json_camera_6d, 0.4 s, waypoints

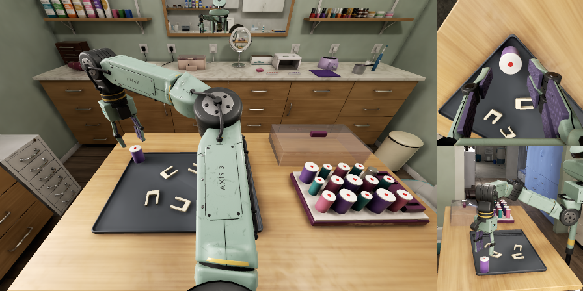R -309 -24 607, 1 78 62, 70 -45 56, 52. Base. Camera 473, 0 -78 -63
{"arm": {"position": [-0.309, -0.024, 0.607], "rotation": [-0.716, -0.429, 0.551, 0.698, -0.449, 0.558], "gripper": 0.052}, "base": [0.000, 0.000, 0.000]}

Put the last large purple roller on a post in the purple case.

{"arm": {"position": [-0.309, 0.010, 0.637], "rotation": [-0.716, -0.436, 0.545, 0.698, -0.450, 0.557], "gripper": 0.052}, "base": [0.000, 0.000, 0.000]}
